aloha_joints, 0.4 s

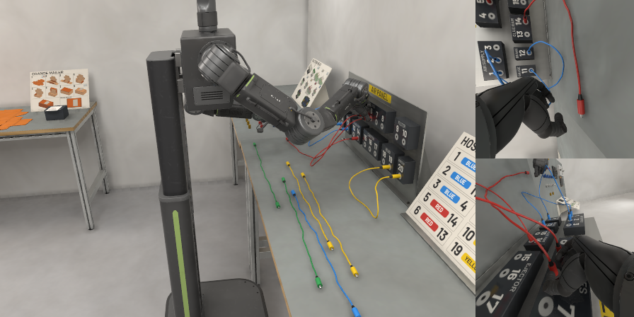R joints 48 9 -46 77 50 -54 -60, 629 49 214, 59 5 -81, 1 100 7, 13, tips 14 21 91, 14 57 91, 6 37 61, -8 33 54, -18 32 51. L joints -27 31 10 104 9 -23 -30, 416 447 51, 41 61 -68, -86 51 -6, 14, tips 14 -21 91, 14 -58 91, 5 -37 62, -8 -34 55, -18 -32 50. Torso joints 880. Base. Camera 18 -1386 687, 7 92 -38, 99 -10 -5
[-0.464, 0.549, 0.180, 1.819, 0.161, -0.407, -0.528, 0.17, 0.014, -0.021, 0.091, 0.014, -0.058, 0.091, 0.005, -0.037, 0.062, -0.008, -0.034, 0.055, -0.018, -0.032, 0.050, 0.838, 0.162, -0.807, 1.338, 0.867, -0.937, -1.049, 0.16, 0.014, 0.021, 0.091, 0.014, 0.057, 0.091, 0.006, 0.037, 0.061, -0.008, 0.033, 0.054, -0.018, 0.032, 0.051, 0.880, 0.000, 0.000, 0.000]

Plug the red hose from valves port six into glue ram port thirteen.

[-0.466, 0.548, 0.181, 1.822, 0.160, -0.407, -0.528, 0.17, 0.014, -0.021, 0.091, 0.014, -0.058, 0.091, 0.005, -0.037, 0.062, -0.008, -0.034, 0.055, -0.018, -0.032, 0.050, 0.739, 0.285, -0.792, 1.706, 0.737, -1.082, -0.813, 0.16, 0.014, 0.021, 0.091, 0.014, 0.058, 0.092, 0.006, 0.037, 0.061, -0.008, 0.034, 0.056, -0.018, 0.033, 0.051, 0.880, 0.000, 0.000, 0.000]
